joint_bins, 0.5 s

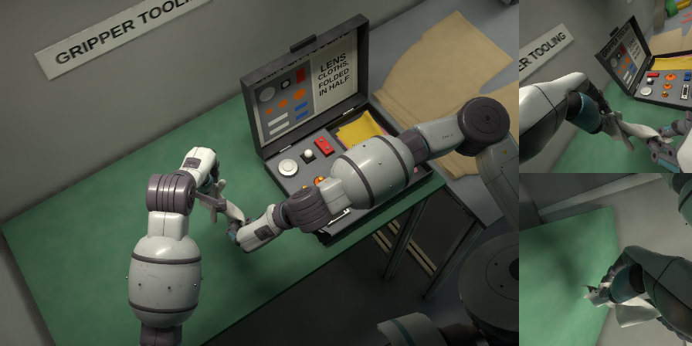R joints 140 -5 -89 101 66 -51 -11, 565 441 156, 67 20 -71, -39 91 -12, 0, tips 20 49 154, 30 64 155, 6 61 155. L joints 103 86 -34 106 100 -77 0, 641 497 280, 10 -8 -99, -91 38 -13, 0, tips 22 -51 151, 31 -67 154, 6 -65 152. Torso joints 286. Base. Camera -41 510 1490, 48 -10 -87, -27 -96 -4

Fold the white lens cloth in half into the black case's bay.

127 129 138 118 169 120 125 0 128 128 128 128 128 128 128 128 128 127 113 128 115 140 114 89 0 128 128 128 128 128 128 128 128 128 129 128 128 128
